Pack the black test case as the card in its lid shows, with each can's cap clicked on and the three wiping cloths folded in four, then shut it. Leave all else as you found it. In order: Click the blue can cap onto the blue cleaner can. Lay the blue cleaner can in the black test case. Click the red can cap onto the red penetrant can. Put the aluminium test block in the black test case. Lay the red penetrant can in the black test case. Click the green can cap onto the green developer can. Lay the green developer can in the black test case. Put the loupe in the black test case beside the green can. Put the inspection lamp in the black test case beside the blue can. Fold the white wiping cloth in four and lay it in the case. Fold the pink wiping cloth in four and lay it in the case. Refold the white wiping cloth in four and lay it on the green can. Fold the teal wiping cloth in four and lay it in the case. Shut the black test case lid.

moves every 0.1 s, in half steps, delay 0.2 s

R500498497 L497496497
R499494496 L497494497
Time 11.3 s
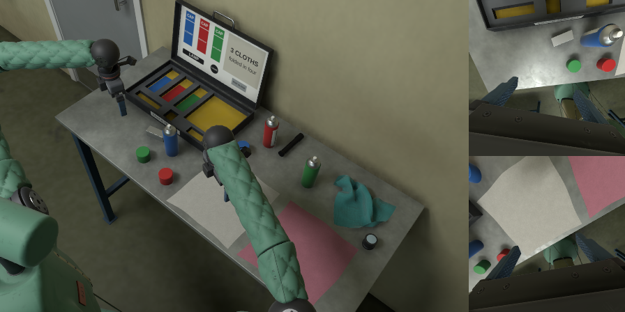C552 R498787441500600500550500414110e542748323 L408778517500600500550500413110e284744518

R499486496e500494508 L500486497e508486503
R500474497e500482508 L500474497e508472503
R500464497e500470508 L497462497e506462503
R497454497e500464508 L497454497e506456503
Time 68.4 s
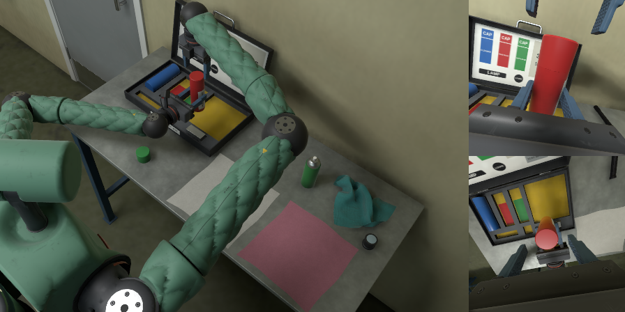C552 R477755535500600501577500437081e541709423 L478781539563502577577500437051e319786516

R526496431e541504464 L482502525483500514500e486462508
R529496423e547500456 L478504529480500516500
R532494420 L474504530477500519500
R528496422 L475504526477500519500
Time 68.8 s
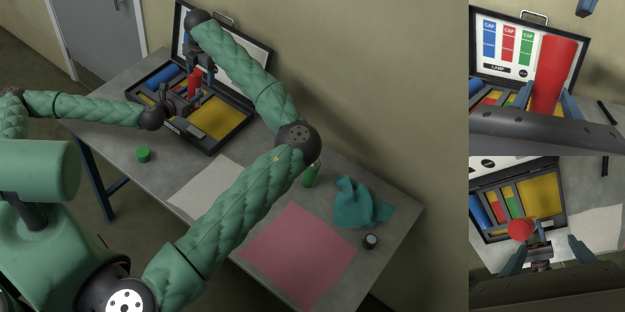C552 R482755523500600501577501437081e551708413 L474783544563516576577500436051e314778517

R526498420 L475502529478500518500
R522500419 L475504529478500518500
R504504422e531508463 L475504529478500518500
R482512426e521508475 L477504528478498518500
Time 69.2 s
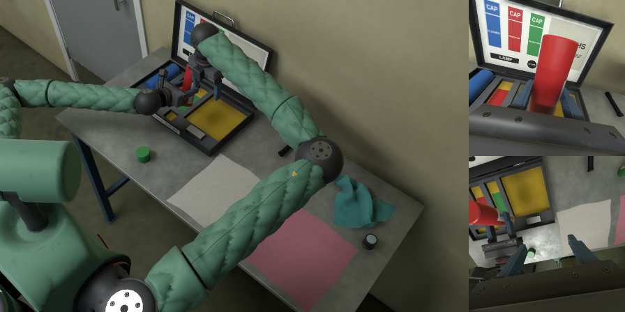C552 R488755507500600501577501437081e562709401 L469784550559537572577500436051e310770518

R461518435e507510493 L475504526478498518500
R448524445 L477506528478500518500
R439528450 L479508528478500518500
R439528453 L481510526478500518500
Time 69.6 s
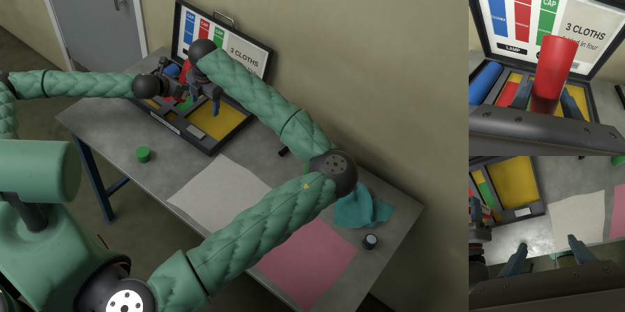C552 R483758492500600501577501437081e566709397 L463786557552556564578500437051e309764519

R441526452 L484510524478500518500
R439526453e485510522 L484510524478500518500
R436530459 L485510525480500519500e526488514
R433534470499498501500 L485510525478500521500
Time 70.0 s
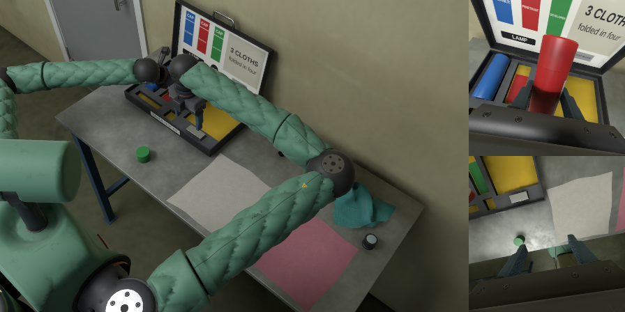C552 R470764483500600501577500437081e564711399 L460790563544572554578499437051e311761520

R434538491499492501500 L487510524478500518500
R437542509500488500500 L489514524478500518500
R440544524500486500500 L488514525478500518500
R444546531500486500500 L488512522478500518500
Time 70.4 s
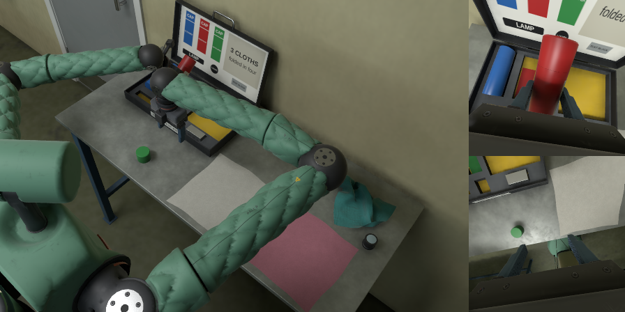C552 R456773479500600500580500439081e558714408 L457793569534585541578500437051e315759523

R445544532500488500500 L488510522478500518500
R445542532500488500500 L488510522478500518500
R444544534501486501500 L488510522478500518500
R445544532501486501500e448532549 L488512519478500518500
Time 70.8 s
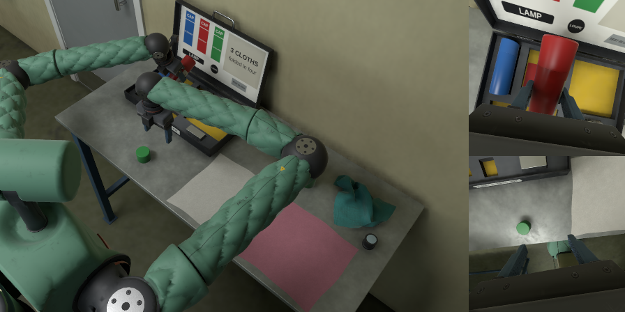C552 R444783486500600500585499447081e548721419 L454797574522594526577499437051e322758525

R445546532500486500500 L488512519480500519500
R450550531500488500500 L490512518480500519500
R460560524501490501500 L490516518480500516500
R473566515 L491524517481500515500
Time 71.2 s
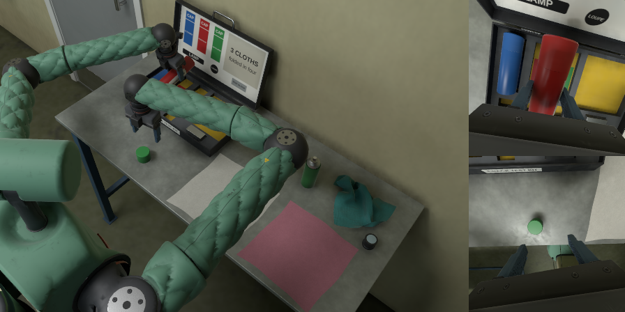C552 R433793494500600499590499456081e538726429 L452800579509599511577500436051e330758527

R486566505 L493542513
R494558500e486538511 L498556507498500504500e523520501
R497544497 L497552503
R500530497 L497534500
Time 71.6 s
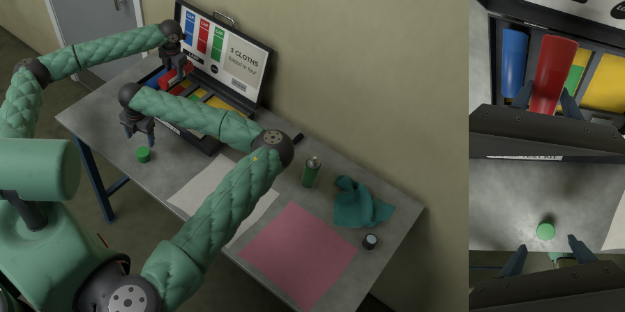C552 R428807498500600499591500459081e534735432 L450808583501600500577499436051e335761528

L500516497
R502502496
hold
hold
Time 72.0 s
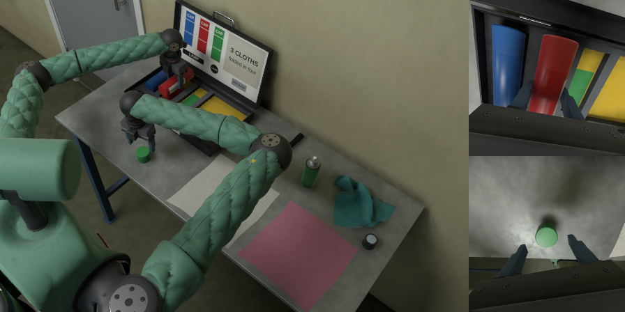C552 R428813498500600500591500459081e534737432 L450816584500600500577500437051e335762528

hold
hold
L497494497
L497492497
hold
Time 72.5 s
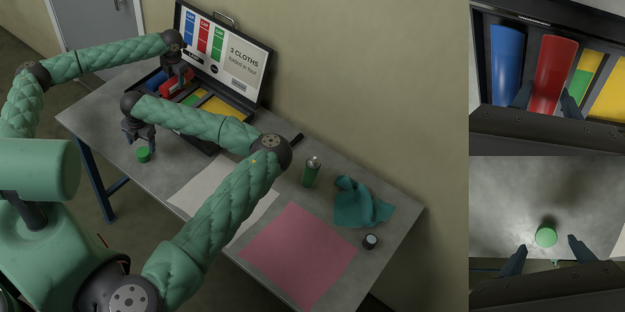C552 R428813497500600500591500459081e534737432 L450816584500600500577500437051e335762528

hold
hold
R500500497 L502496496
R499506499 L502500496
R499514499 L500504497
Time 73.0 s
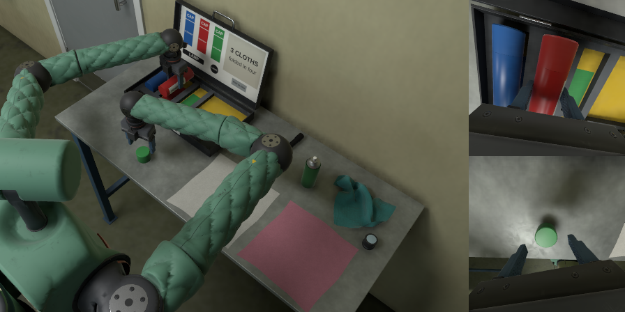C552 R428813497500600500591500459081e534737432 L450816584500600500577500437051e335762528

R500520497 L499506499
R500524497 L500506497
R501526499 L502508496
R500528500501498499500 L500510497500498500500
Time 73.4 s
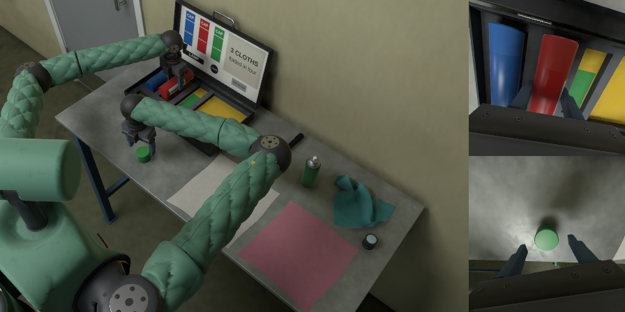C552 R428818498500600500591500459081e534740432 L450818584500600500577500437051e335763527

R499528499 L500510497
R499526499 L500508497
R500522497 L500506497
R500514497e493512504 L500504497
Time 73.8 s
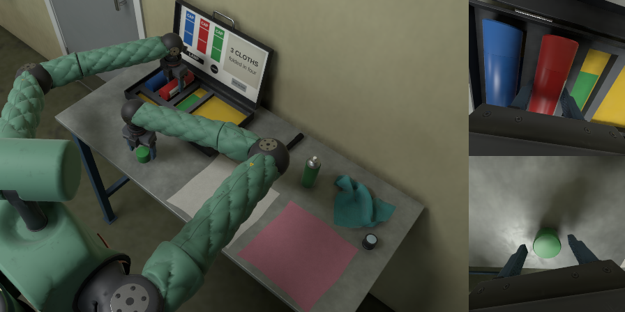C552 R427824498500600500592500460081e533744433 L450821583500600500578500437051e336764527

R500508497 L500502497
R500502497 L500498497
hold
hold
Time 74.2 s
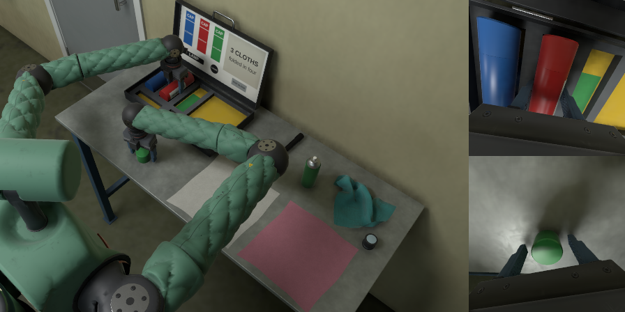C552 R427827498500600500592500460081e532744433 L450822584500600500578500437051e336765527

R500496497500500500493 L500494497500500500510
L500494497500500500509
hold
R500498497500500500493
hold
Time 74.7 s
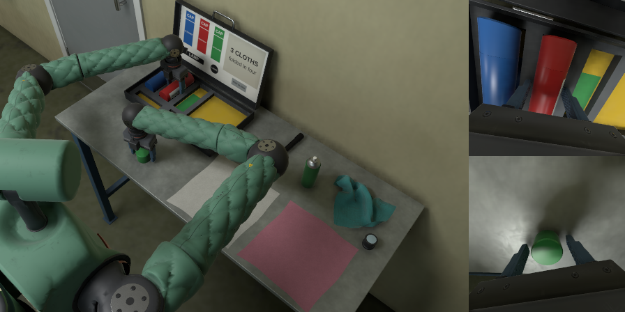C552 R427827498500600500592500460074e532744433 L450822584500600500578500437060e336765527

R500498497500500500493
R500496497
R500496497500500500493
hold
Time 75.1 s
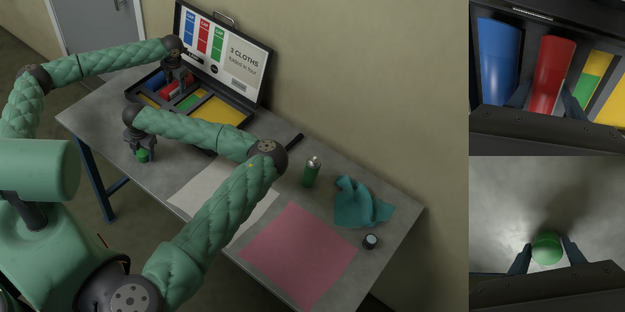C552 R427827498500600500592500460059e532745433 L450822584500600500578500437060e336765527

R500496497500500500493
hold
R500498497500500500493
hold
